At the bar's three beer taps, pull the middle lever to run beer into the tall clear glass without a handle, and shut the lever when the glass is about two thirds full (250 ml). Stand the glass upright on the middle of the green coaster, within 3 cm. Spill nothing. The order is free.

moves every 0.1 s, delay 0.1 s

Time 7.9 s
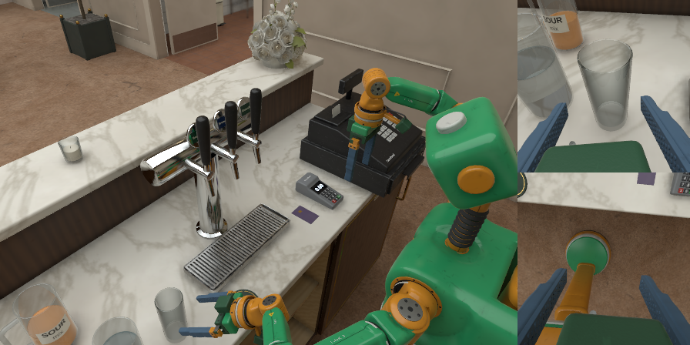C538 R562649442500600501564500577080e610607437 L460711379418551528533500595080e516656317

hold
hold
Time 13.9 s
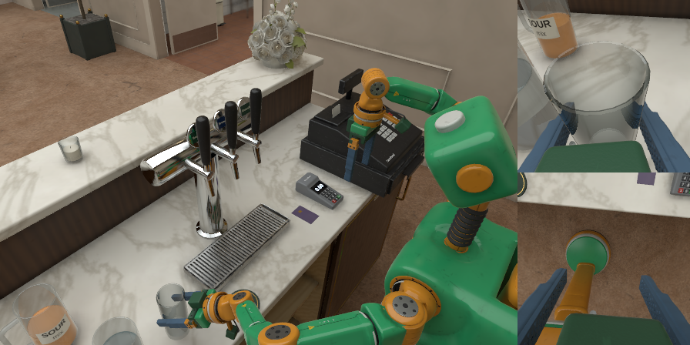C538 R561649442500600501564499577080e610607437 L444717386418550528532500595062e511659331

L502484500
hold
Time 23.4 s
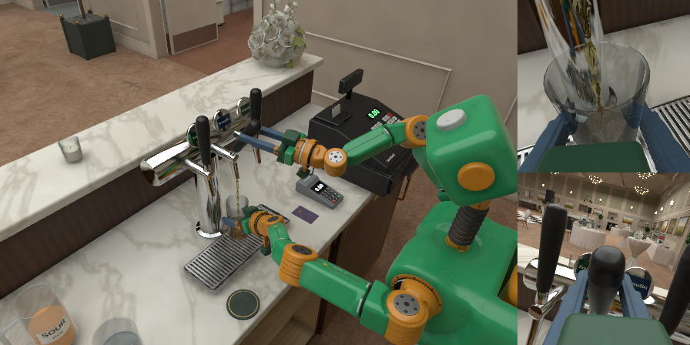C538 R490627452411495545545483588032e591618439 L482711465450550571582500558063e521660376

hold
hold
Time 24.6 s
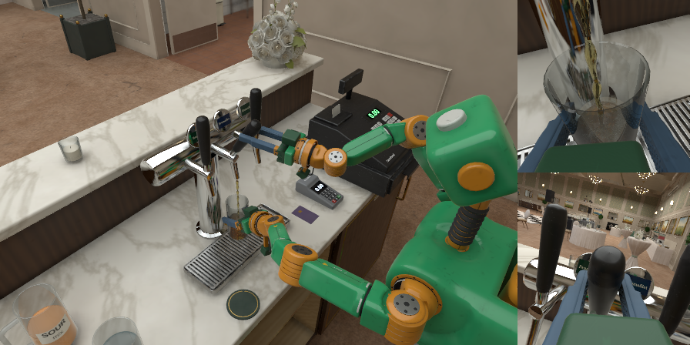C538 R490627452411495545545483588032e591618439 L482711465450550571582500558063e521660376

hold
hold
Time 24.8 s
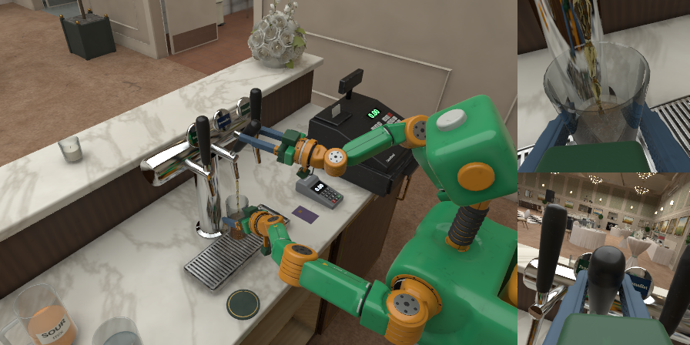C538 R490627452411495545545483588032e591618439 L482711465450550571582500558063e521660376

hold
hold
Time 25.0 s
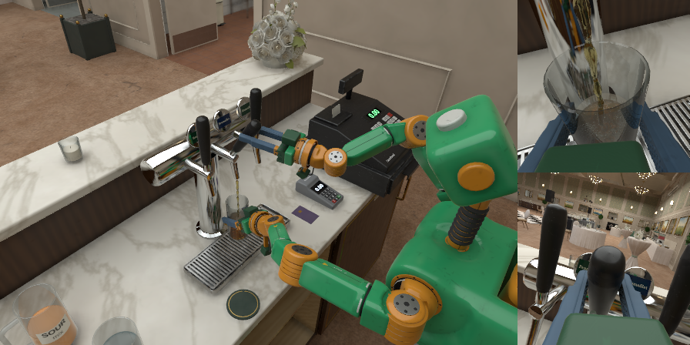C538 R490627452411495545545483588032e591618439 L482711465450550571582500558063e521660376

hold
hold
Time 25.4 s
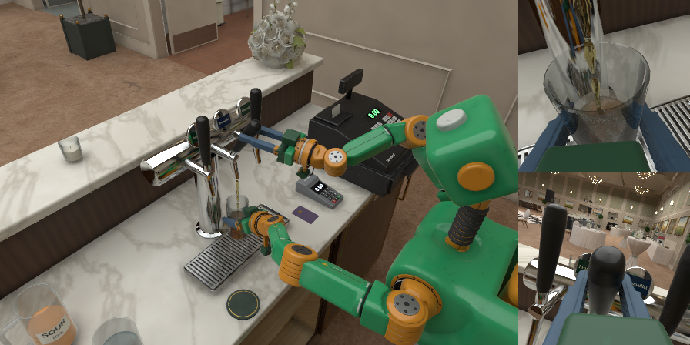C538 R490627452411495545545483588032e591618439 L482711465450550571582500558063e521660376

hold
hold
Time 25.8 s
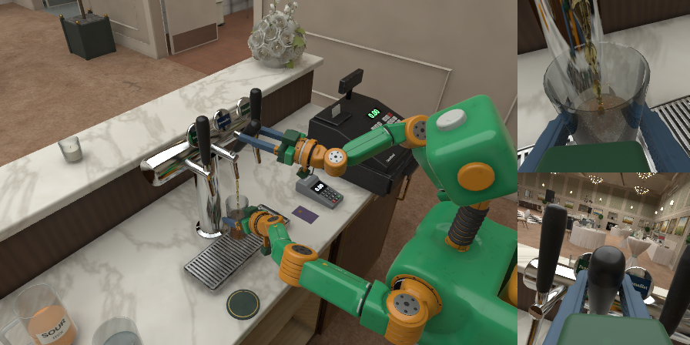C538 R490627452411495545545483588032e591618439 L482711465450550571582500558063e521660376

hold
hold
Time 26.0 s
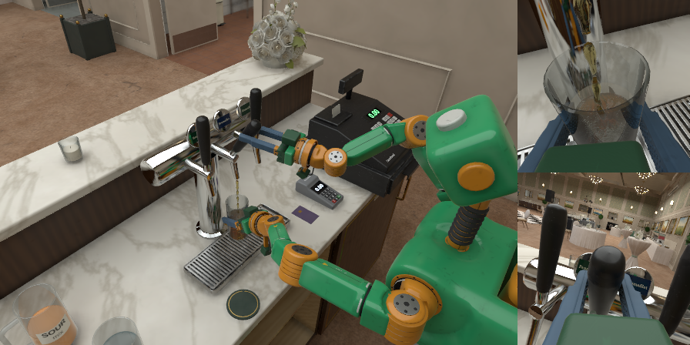C538 R490627452411495545545483588032e591618439 L482711465450550571582500558063e521660376

hold
hold
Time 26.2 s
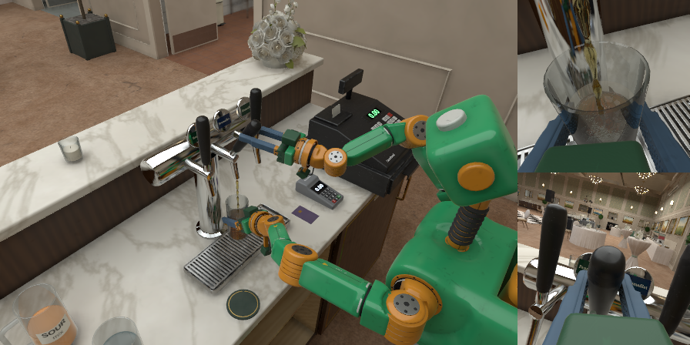C538 R490627452411495545545483588032e591618439 L482711465450550571582500558063e521660376

hold
hold
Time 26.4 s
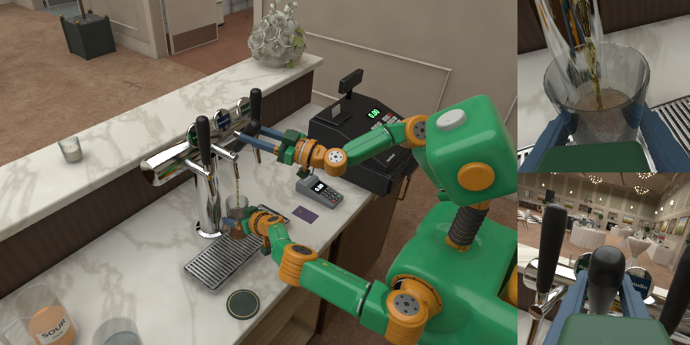C538 R490627452411495545545483588032e591618439 L482711465450550571582500558063e521660376

hold
hold
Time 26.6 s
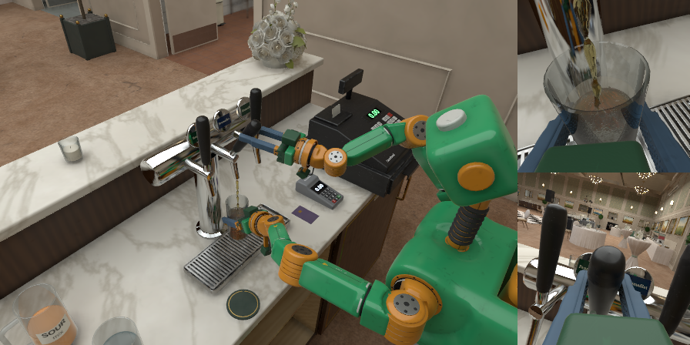C538 R490627452411495545545483588032e591618439 L482711465450550571582500558063e521660376

R499500498
R494496502497498501500
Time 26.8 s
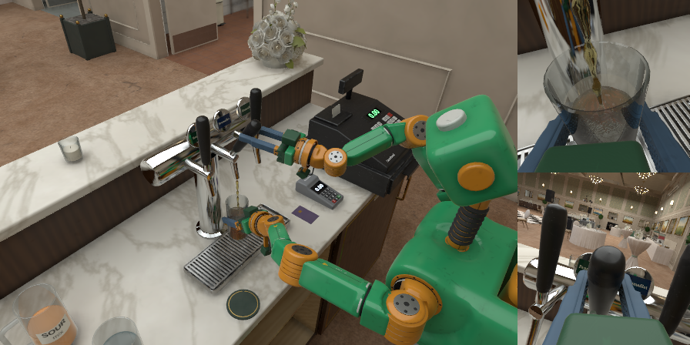C538 R490627452411495545545483588032e591618439 L482711465450550571582500558063e521660376

R488491508495498502500
R484490511494499503500
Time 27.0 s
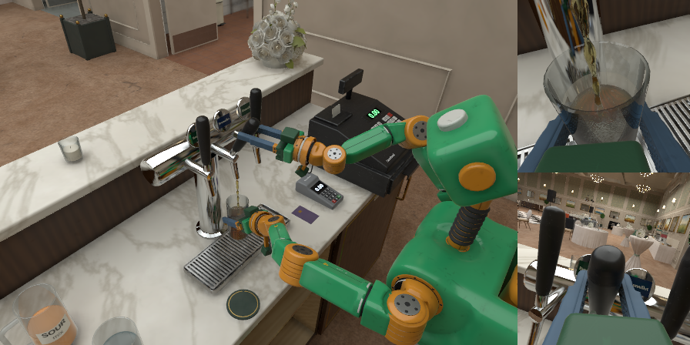C538 R489627453410496544544485589032e591618440 L482711465450550571582500558063e521660376

R484491512494500503500
R485494511495501502500
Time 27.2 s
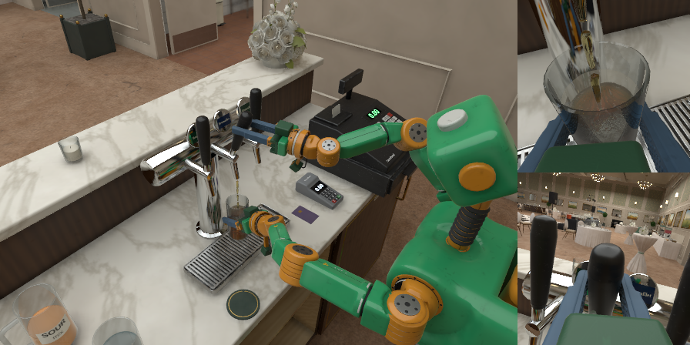C538 R484624456410497543543492590032e589620440 L482711465450550571582500558063e521660376

R485496511496501502500
R486497511496501502500
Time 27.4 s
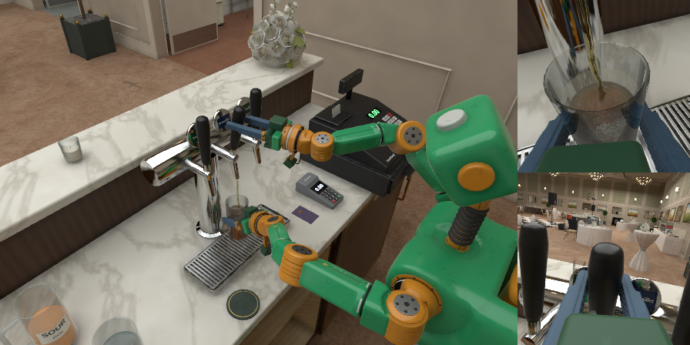C538 R481623459410498543543496590032e587621439 L482711465450550571582500558063e521660376

R487499510496500501500
R493499505498500501500
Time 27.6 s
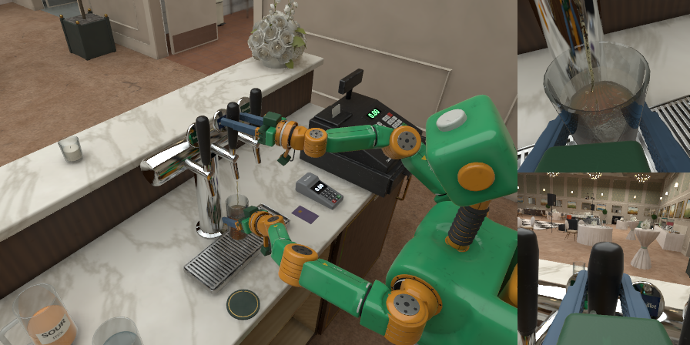C538 R477622462410499543543500590032e584624437 L482711465450550571582500558063e521660376

hold
hold
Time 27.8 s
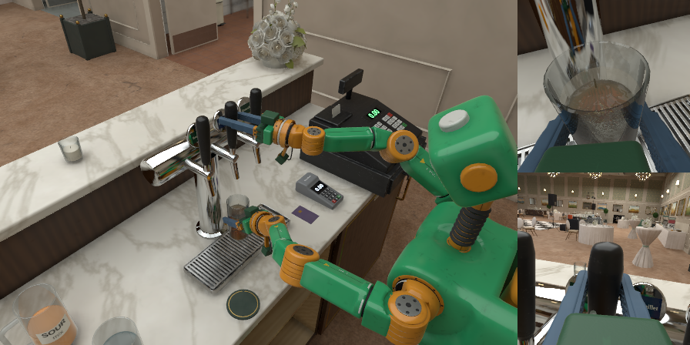C538 R477622462410499543543501590032e582626436 L482711465450550571582500558063e521660376

hold
hold
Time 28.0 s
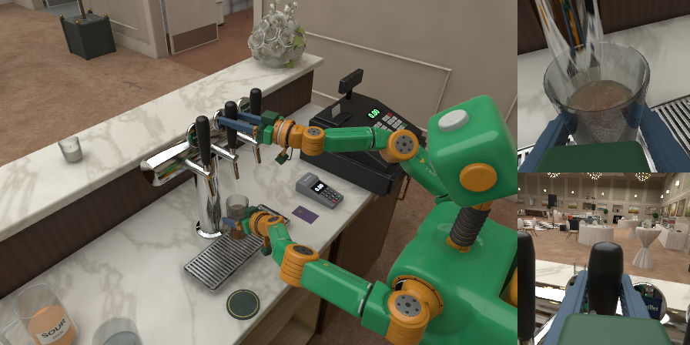C538 R477622462410499543543501590032e582626437 L482711465450550571582500558063e521660376

hold
hold
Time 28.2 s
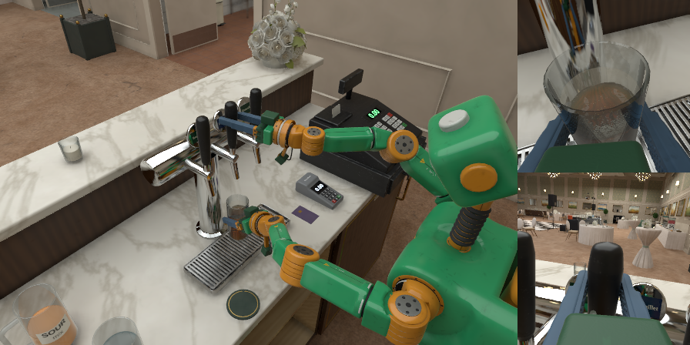C538 R477622462410499543543501590032e582626437 L482711465450550571582500558063e521660376

hold
hold
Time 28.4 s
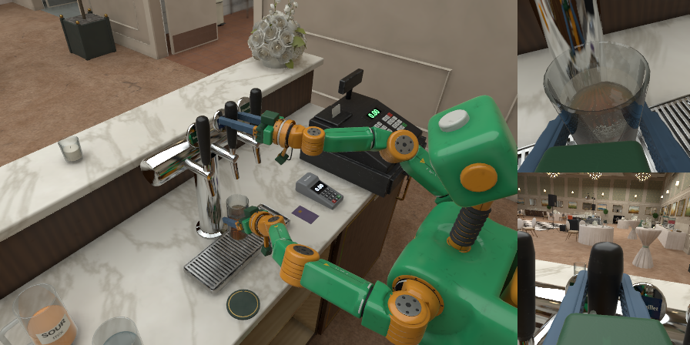C538 R477622462410499543543501590032e582626437 L482711465450550571582500558063e521660377

hold
hold
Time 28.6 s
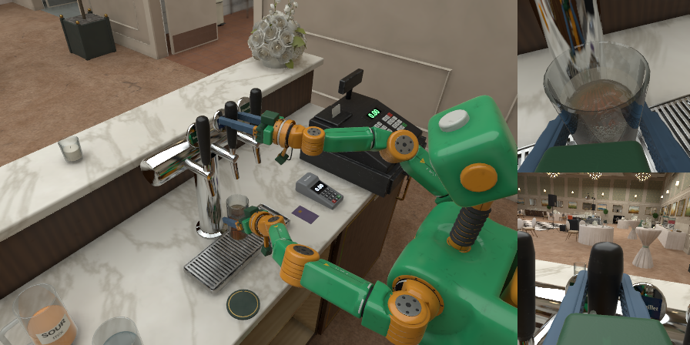C538 R477622462410499543543501590032e582626437 L482711465450550571582500558063e521660377

hold
hold
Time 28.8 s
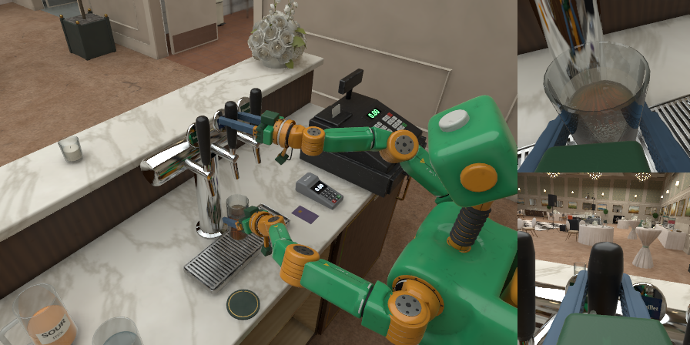C538 R477622462410499543543501590032e582626437 L482711465450550571582500558063e521660377

hold
hold
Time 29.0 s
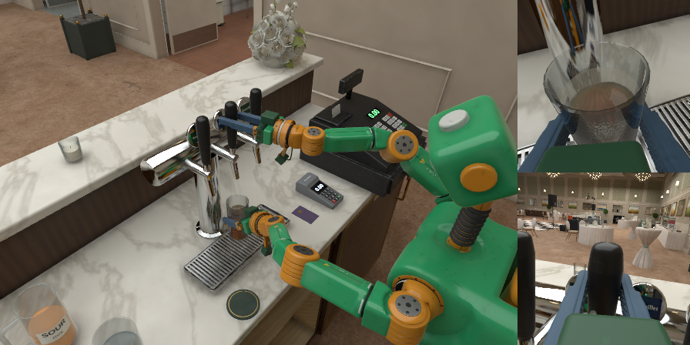C538 R477622462410499543543501590032e582626437 L482711465450550571582500558063e521660377

R499499501500501500533 L500500493500499500500
R499499501500501500540 L500500486500498500500
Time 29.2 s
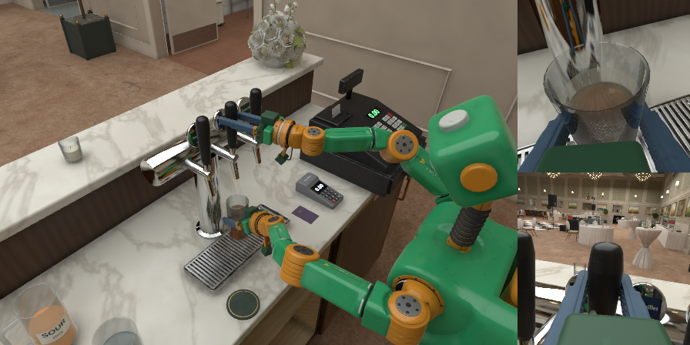C538 R477622462410499543543501590032e582626437 L482711465450550571582500558063e521660377

R503501498500501500540 L500500476500497500500e487494481
R512500493500500500521 L503500465500496500500e484494475
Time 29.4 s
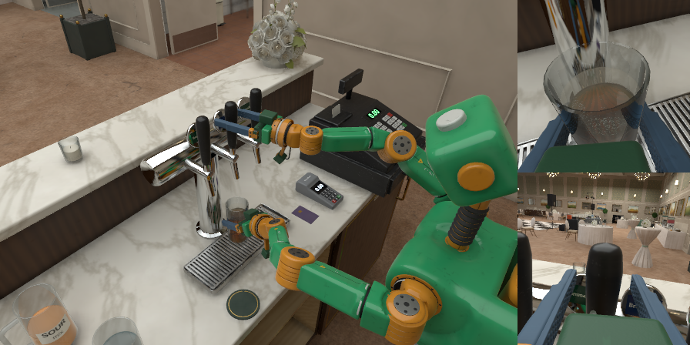C538 R475623463410499543543501590070e582626436 L482712461449550570580500559063e520660374

R524497487 L506498456501494501500e484495469
R532497484501500501500 L507498451501493501500e486498467
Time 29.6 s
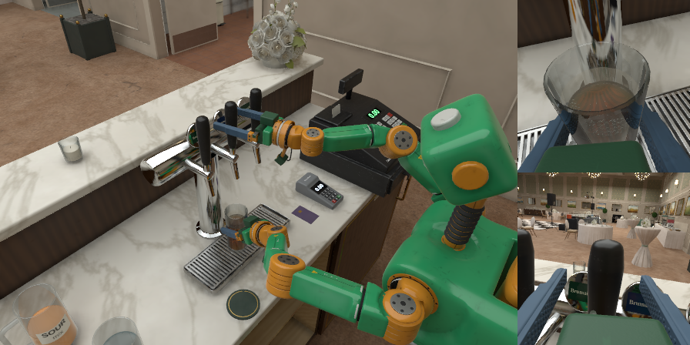C538 R477623462410499543543501590080e584624438 L482712453446550568578500562063e516658368

R534498484 L506499450500493500500e489498468
R531500485 L503501451499493500500e492499469
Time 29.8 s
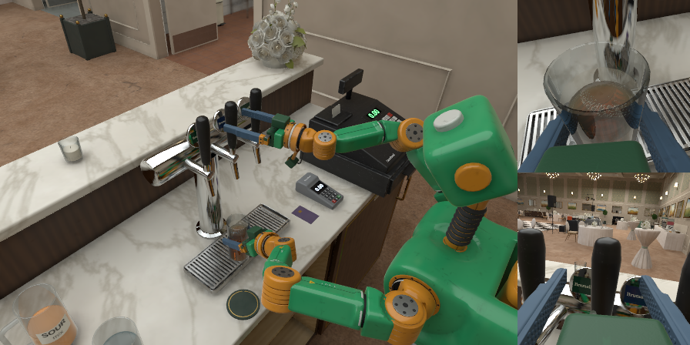C538 R485622458410498543543500590080e589621440 L484712442443550565575500566063e513658360

R529501487 L502502452500493500500e494500468
R527501487e518489502 L502502452500492500500
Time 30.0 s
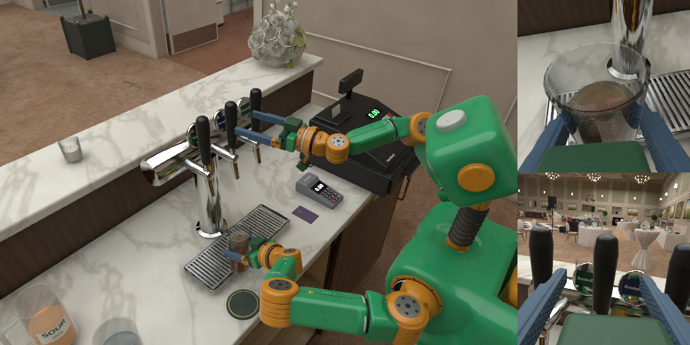C538 R491622455410498543543500590080e594618442 L484712431440550562572500570063e511657353

R522500490 L503502454500492501500
R516499493 L504504458500494501500
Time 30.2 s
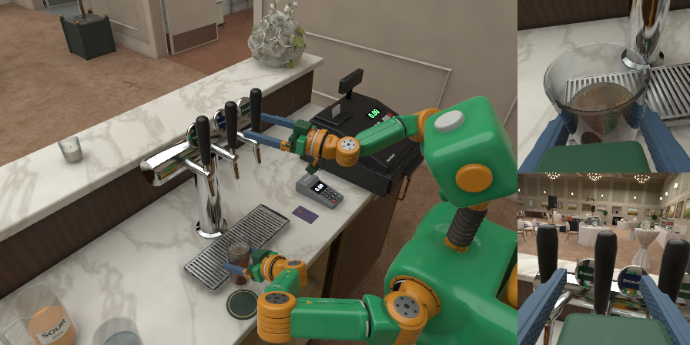C538 R496622452410498543543500590080e599615443 L485713421436550559568499574063e510657345

R509500497 L503508467499495500500
L502510478499496500500
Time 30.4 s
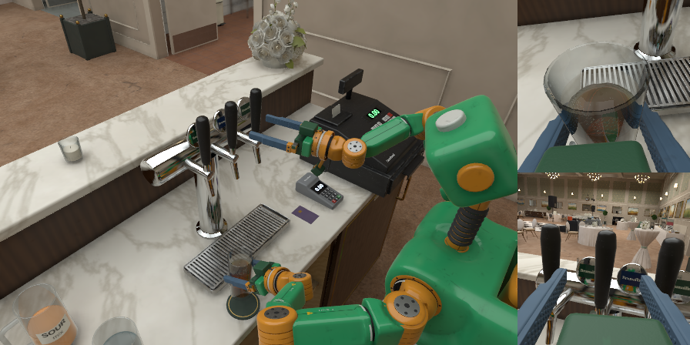C538 R499622451410498543543500590080e601614443 L486714412434550557565500576063e510658339

L502512489
L502512496
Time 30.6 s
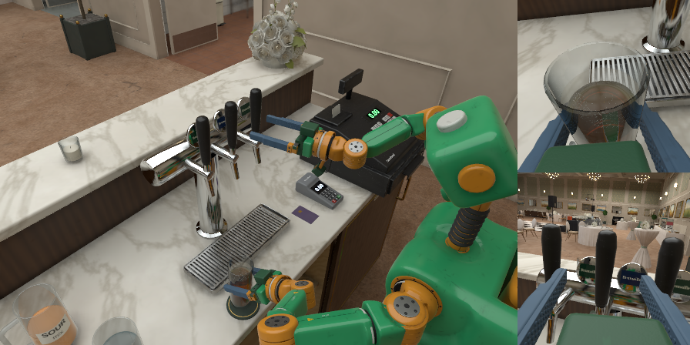C538 R499622451410498543543500590080e601614443 L486717409433550555563500578063e511659336

L503508499
L503504499
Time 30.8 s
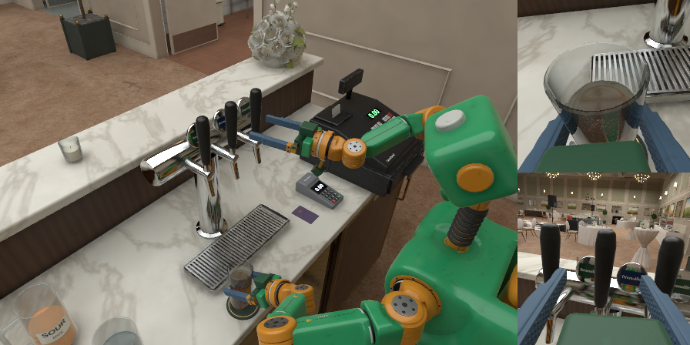C538 R499623451410498543543500590080e601614443 L486720408433550554563500578063e511661336

L502501498
hold
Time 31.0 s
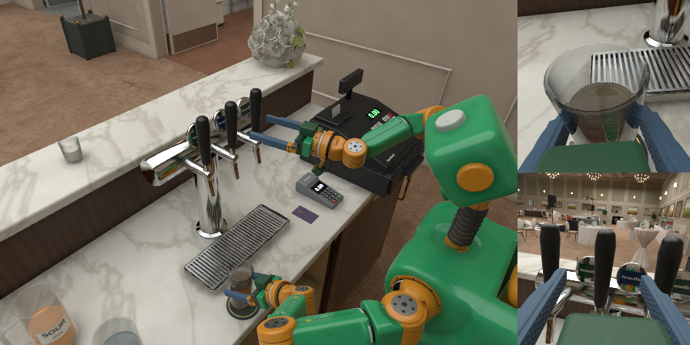C538 R499622451410498543543500590080e601614443 L486720408432549555563500578063e511662336

L502501499
hold
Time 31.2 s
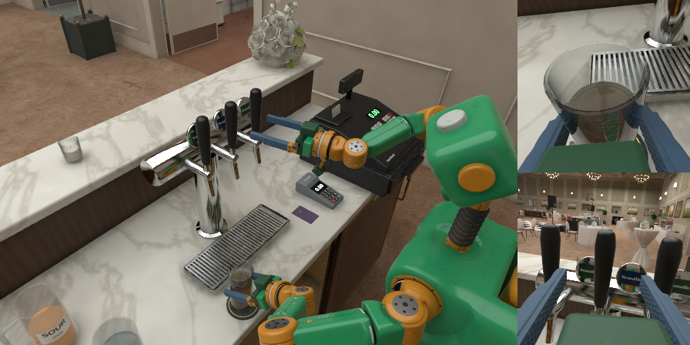C538 R499622451410498543543500590080e601614443 L486720408433550555563500578063e511662336

hold
hold
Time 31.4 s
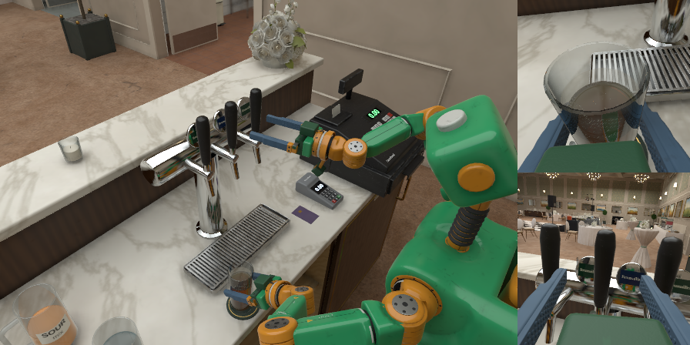C538 R499622451410498543543500590080e601614443 L486720408433550555563500578063e511662336

R502499500
hold
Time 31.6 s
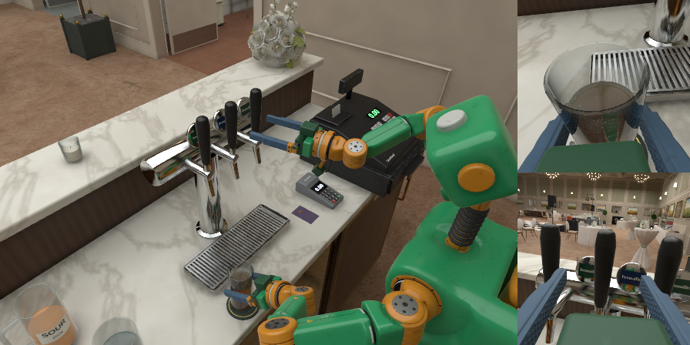C538 R499622451410498543543500590080e601614443 L486720408433550555563499578063e511662336

hold
L502502499499500500517
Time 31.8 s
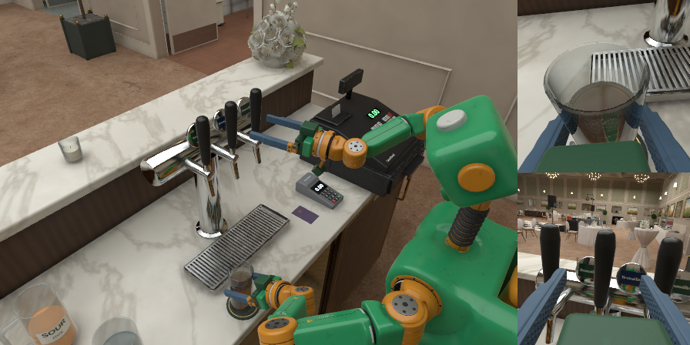C538 R499622451410498543543500590080e601614443 L486720408433550555563500578063e511662336

hold
hold
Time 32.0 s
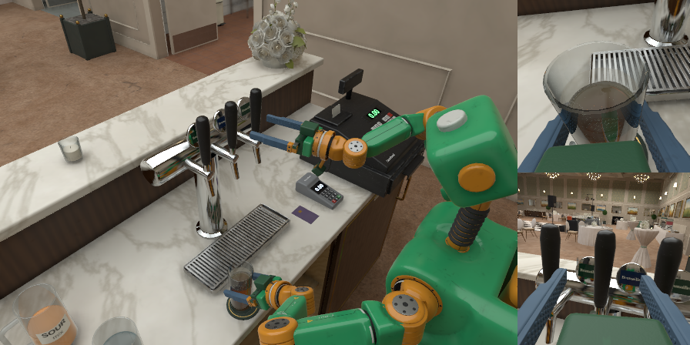C538 R499622451410498543543500590080e601614443 L486721408433550555563500578075e511662336

hold
L501498500
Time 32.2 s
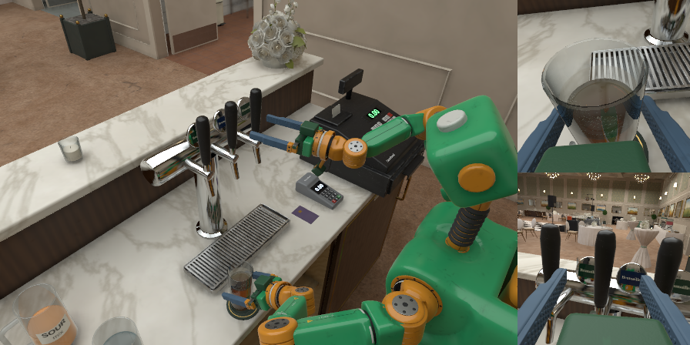C538 R499622451410498543543500590080e601614443 L486721408433550554563500578080e511662336

L502493499
L504487498499500498500
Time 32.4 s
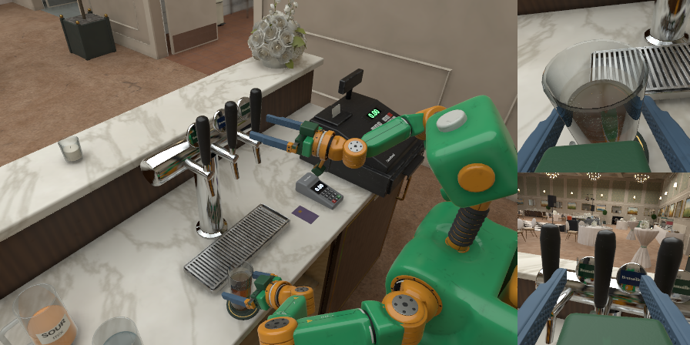C538 R499622451410498543543500590080e601614443 L486720408433550554563500578080e511662336

R502499500 L506477497497499496500
L507468495496499495500
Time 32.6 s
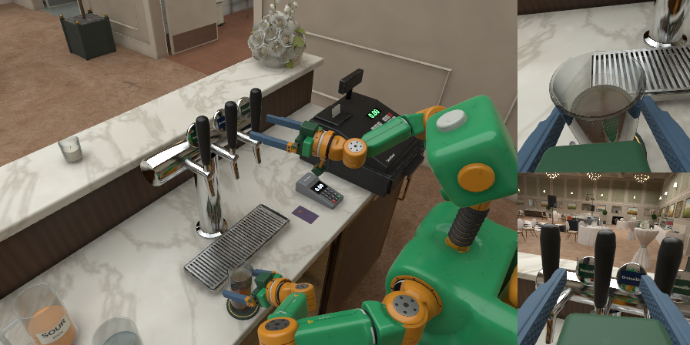C538 R499622451410498543543500590080e601614443 L486717407434552554563500578080e511660335

L508461495495500495500
L509457495495500494500
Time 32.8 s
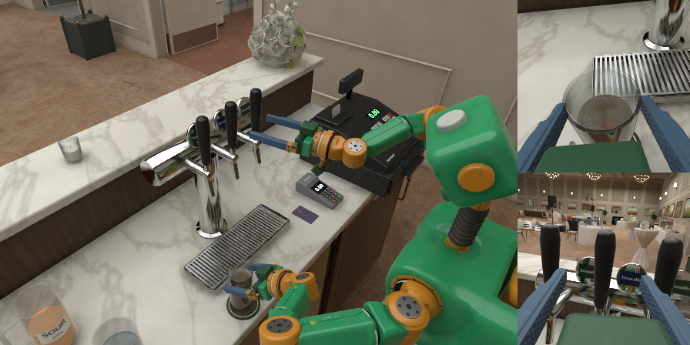C538 R499622451410498543543500590080e601614443 L488709406436557551562500578080e511656332

L509456495495500494500
L508458496496500495500e505474492
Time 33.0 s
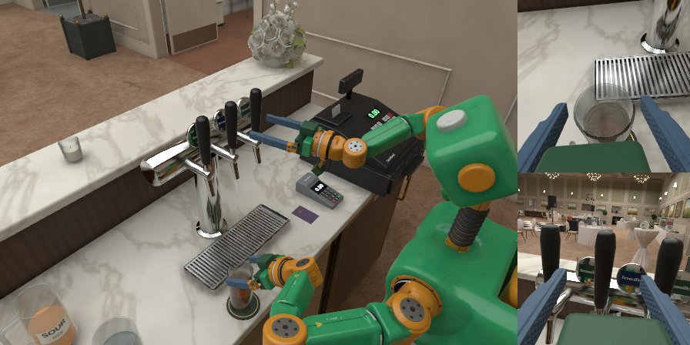C538 R499622451410498543543500590080e601614443 L490699405439562549562500578080e512650329

L506467497497500496500
L504478498498500498500
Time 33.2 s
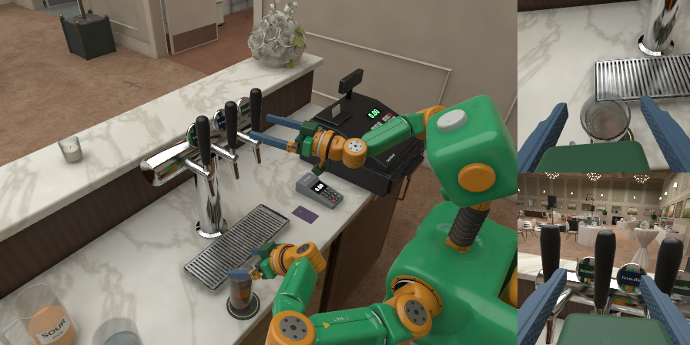C538 R499622451410498543543500590080e601614443 L491691404441565548563500578080e513645327

L503489499499500499500
hold
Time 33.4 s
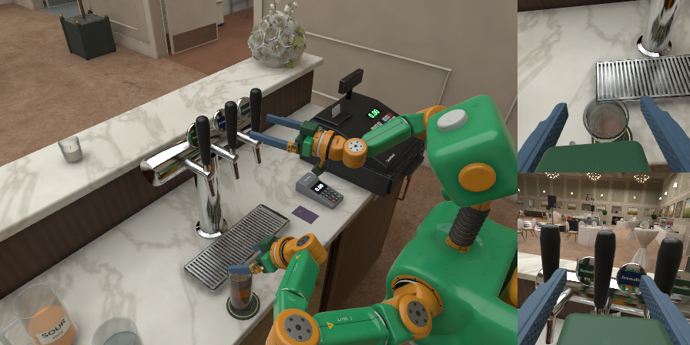C538 R499622451410498543543500590080e601614443 L491687403442567547563500578080e514642326

hold
hold
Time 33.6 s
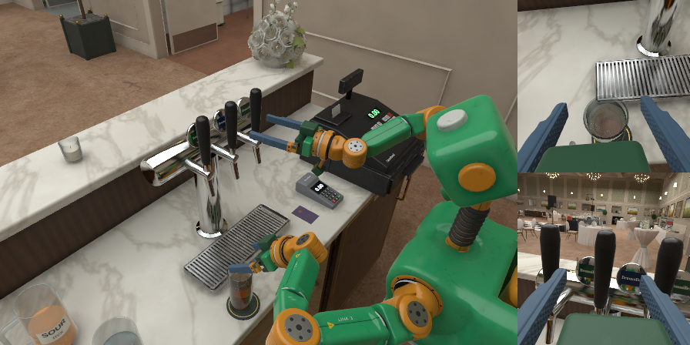C538 R499622451410498543543500590080e601614443 L491687403442567547563500578080e514641326

hold
hold
